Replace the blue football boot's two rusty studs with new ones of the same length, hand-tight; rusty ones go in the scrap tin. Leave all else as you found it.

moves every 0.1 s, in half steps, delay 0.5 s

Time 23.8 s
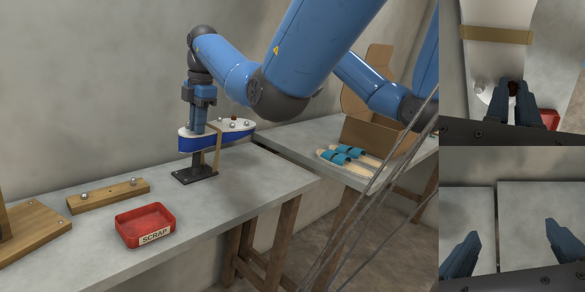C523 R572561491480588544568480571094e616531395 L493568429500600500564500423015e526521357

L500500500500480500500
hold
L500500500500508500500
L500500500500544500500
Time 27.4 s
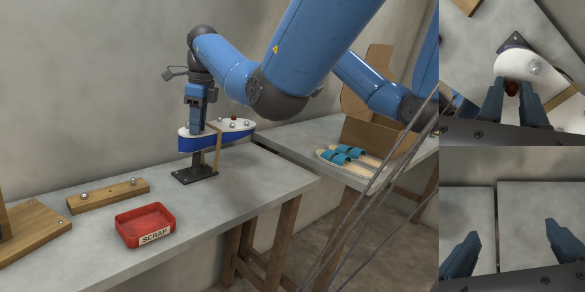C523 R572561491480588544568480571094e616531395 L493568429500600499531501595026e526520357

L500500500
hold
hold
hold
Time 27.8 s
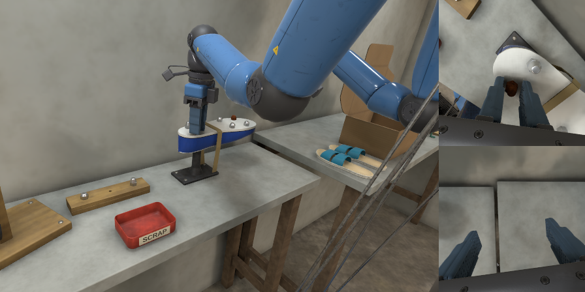C523 R572561491480588544568480571094e616531395 L493568429500600500533500595018e526521357

L500500500500456500500
L500500500500410500500
L500500500500396500500
L500500500500396500500
L500500500500396500500
L500500500500396500500
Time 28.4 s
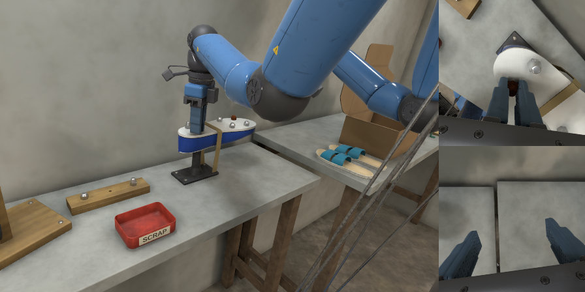C523 R572561491480588544568480571094e616531395 L493568429500600500533500595015e526521357

L500500500500394500500
L500500500500394500500
L500500500500396500500
L501500499500396500500
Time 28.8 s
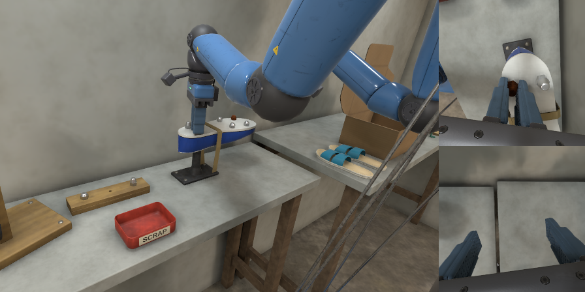C523 R572561491480588544568480571094e616531395 L493568429500600500460500592015e526521357

L501500499500394500500
L501500499500394500500
L501500499500396500500
L501500499500396500500
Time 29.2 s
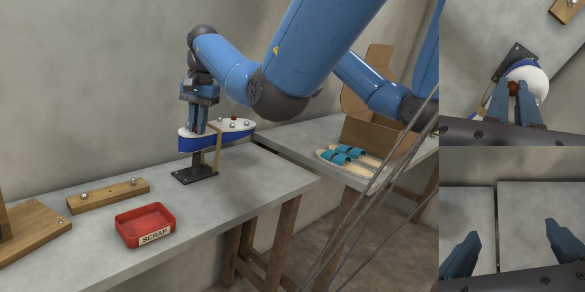C523 R572561491480588544568480571094e616531395 L493568429500600500406500535015e526521357

L501500499500396500500
L501500499500394500500
L503500500500394500500
L503500500500396500500
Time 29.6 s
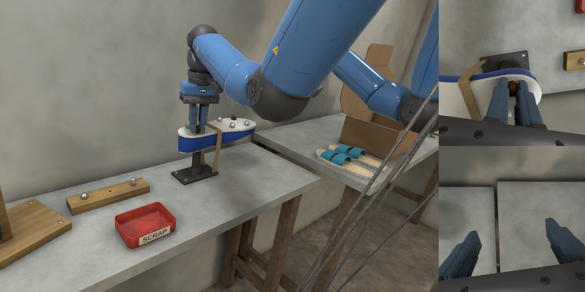C523 R572561491480588544568480571094e616531395 L493568429500600500410500456015e526521357

L503500500500396500500
L503500500500396500500
L501500501501396501500
L501500501501394501500
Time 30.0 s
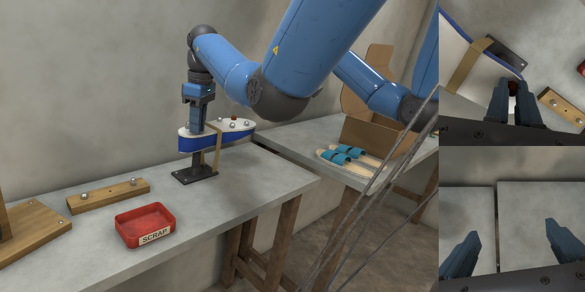C523 R572561491480588544568480571094e616531395 L492568429500600500459500409015e526521357

L501500501500394500500
L501500501500396500500
L501500501501396501500
L501500501500402500511
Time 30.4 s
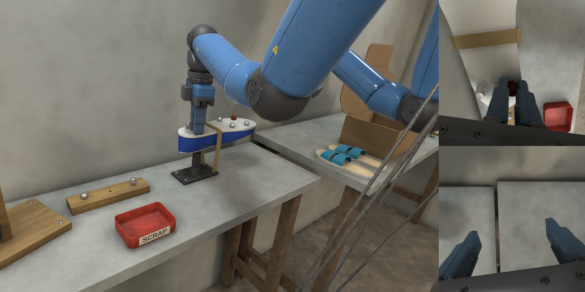C523 R572561491480588544568480571094e616531395 L492568429500600500547500412015e526521357

L501500501500440500500
hold
hold
L501500501500500500500
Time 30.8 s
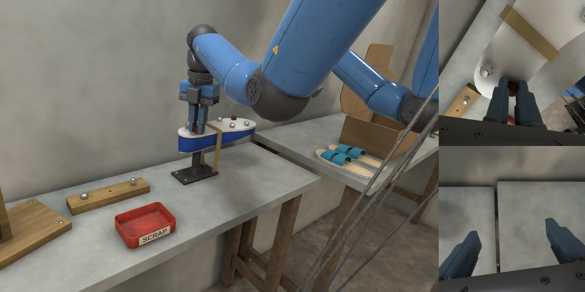C523 R572561491480588544568480571094e616531395 L493568428500600500596500473015e526521357

hold
L499498499500508500500
L499500499500544500500
L500500500500584500500
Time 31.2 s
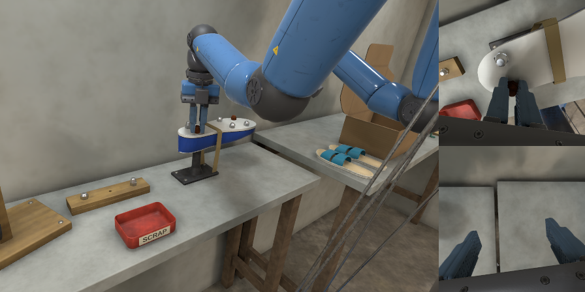C523 R572561491480588544568480571094e616531395 L493568428500600500598500519015e526521357

L500500500500602500500
L500498500500604500500
L500498500500604500500
L500500500500604500500
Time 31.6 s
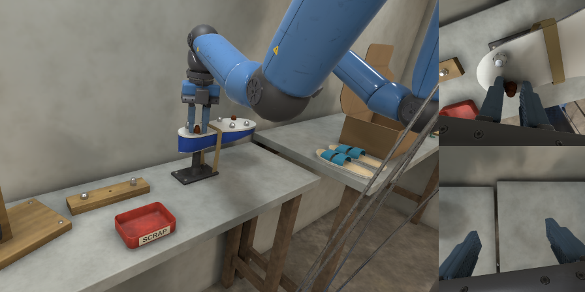C523 R572561491480588544568480571094e616531395 L493568429500600500599500517026e526521357

L500500500500606500500
L501500499500606500500
L501500499500604500500
L500500500500604500500
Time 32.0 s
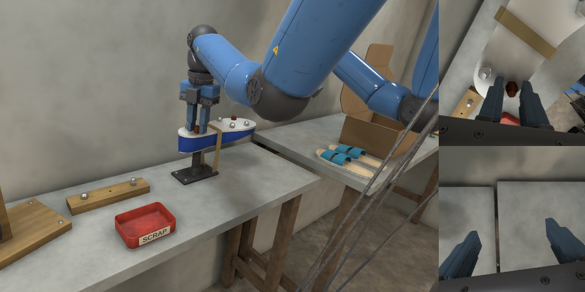C523 R572561491480588544568480571094e616531395 L493568429500600500586500448026e526521357

L500498500500604500500
L500498500500604500500
L500500500500606500500
L500500500500606500500
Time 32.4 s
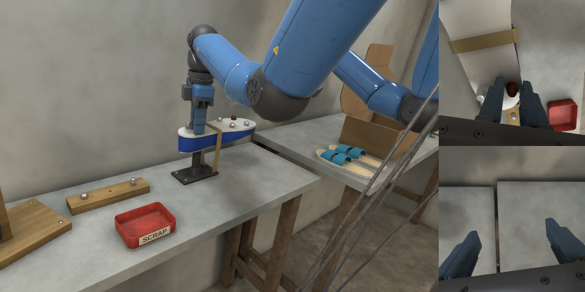C523 R572561491480588544568480571094e616531395 L493568429500600500522500402026e527521357

L500500500500606500500
L500500500500604500500
L500500500500604500500
L500498500500606500500
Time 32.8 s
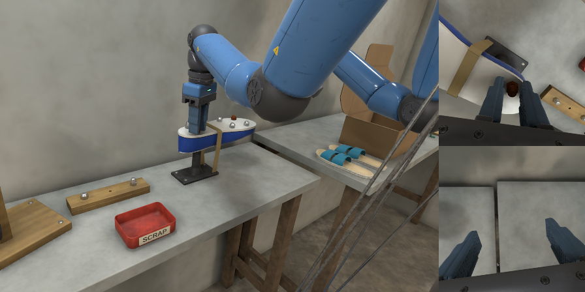C523 R572561491480588544568480571094e616531395 L493568429500600500445500416026e527521357

L501498499500606500500
L501500499500604500500
L500500500500604500500
L500500500500604500500
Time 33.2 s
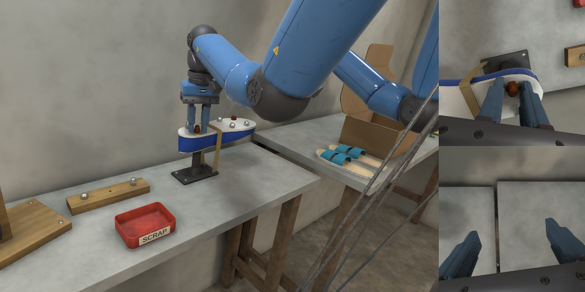C523 R572561491480588544568480571094e616531395 L493568429500600500402500482026e526521357

L500500500500604500500
L500500500500606500500
L500498500500604500500
L500498500500598500500
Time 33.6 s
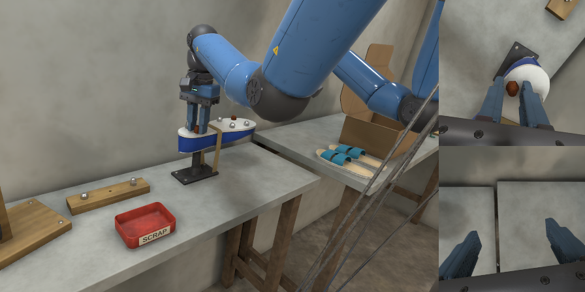C523 R572561491480588544568480571094e616531395 L493568429501600500419500559026e526521357

L500498500500560500500
L500500500500520500500
hold
L500500500501500501474
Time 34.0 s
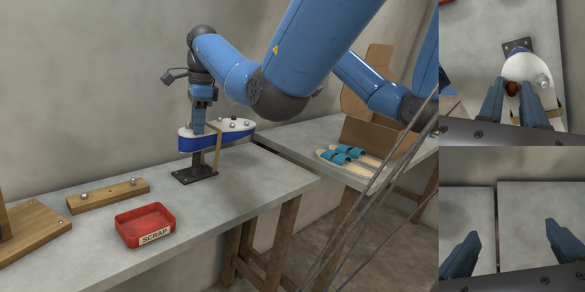C523 R572561491480588544568480571094e616531395 L493568429501600500486500599026e526520357

hold
hold
hold
hold
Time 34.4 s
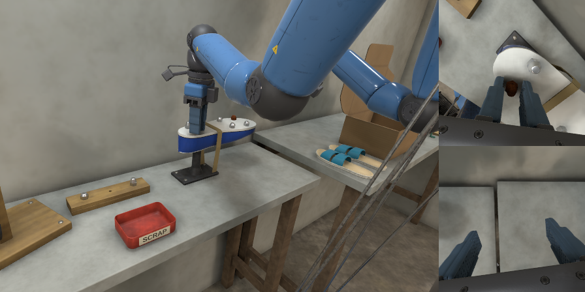C523 R572561491480588544568480571094e616531395 L493568429500600499533501595026e526520357

hold
hold
hold
L500498500500454500500
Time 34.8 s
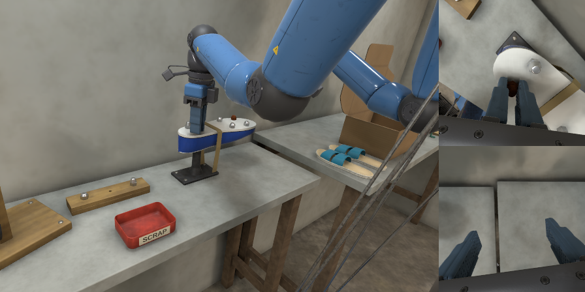C523 R572561491480588544568480571094e616531395 L493568429500600500533500595015e526521357

L500498500500410500500
L500498500500398500500
L500498500500396500500
L500498500500394500500
L500498500500394500500
L500498500500396500500
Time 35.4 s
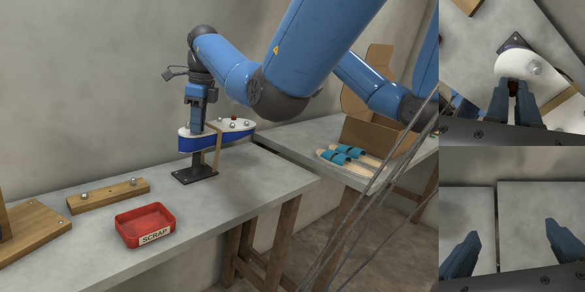C523 R572561491480588544568480571094e616531395 L493568429500600500519500598015e526521357

L500498500500396500500
L500498500500396500500
L500498500500394500500
L500498500500394500500
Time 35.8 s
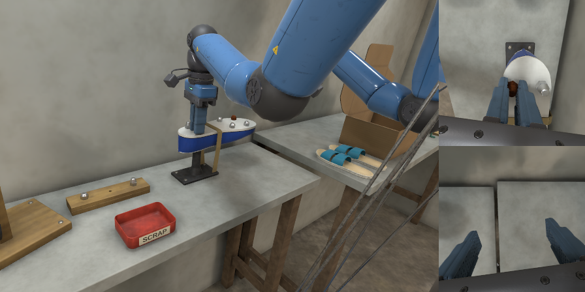C523 R572561491480588544568480571094e616531395 L493568429500600500443500582015e526521357

L501498499500396500500
L501498499500396500500
L500498500500396500500
L501498501500396500500
